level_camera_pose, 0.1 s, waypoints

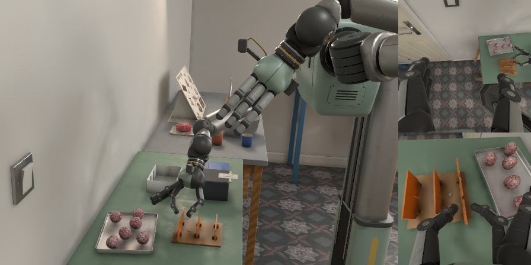R -16 705 1358, -21 73 -65, -98 -12 18, 24, tips 0 -22 145, 23 103 129, 0 20 146, -23 103 129. L 89 259 933, -60 80 3, 19 11 98, 126, tips 0 76 145, 23 -74 147, 0 -74 147, -23 -74 147. Base. Camera 754, 2 31 95, 100 -5 0
R496676590479573435402488518024t500500500i500500500m500500500r500500500 L522565483440580503519511598126t500500500i500500500m500500500r500500500 B500500500

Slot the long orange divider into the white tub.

R496676589479572434402488519017t500504500m500496500
